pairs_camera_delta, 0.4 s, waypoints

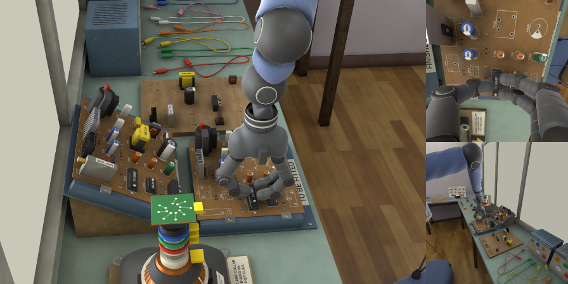R 81 103 1098, -2 77 64, 99 -6 11, 8, tips 0 -17 159, 15 14 160, -15 14 160. Base. Camera 1591, 3 -77 -64

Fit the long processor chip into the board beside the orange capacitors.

position x=+0 y=+5 z=+4 rotation rx=+0.0 ry=+0.1 rz=+0.1 grip=-8 thumb thumb_x=+0 thumb_y=+6 thumb_z=-4 index index_x=+0 index_y=-5 index_z=-2 middle middle_x=+0 middle_y=-5 middle_z=-2 | base forward=+0 left=+0 turn_left=+0.0
